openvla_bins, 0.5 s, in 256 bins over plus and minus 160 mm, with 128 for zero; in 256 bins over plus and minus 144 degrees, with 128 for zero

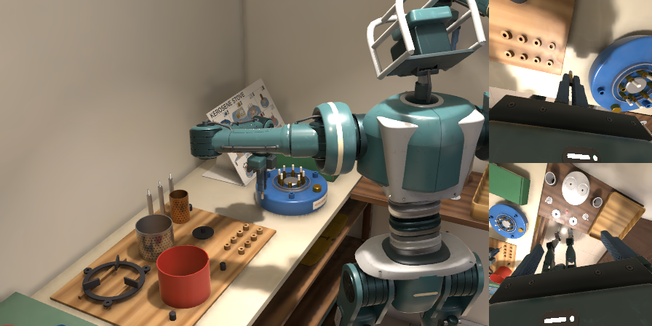R 611 -368 1939, 3 89 46, 99 -8 9, 110. L 56 75 1931, 3 89 45, 48 -41 77, 7. Base. Camera 1101, -3 -89 -46

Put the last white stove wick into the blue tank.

128 128 128 128 128 128 255 184 89 189 128 128 128 15 128 128 128
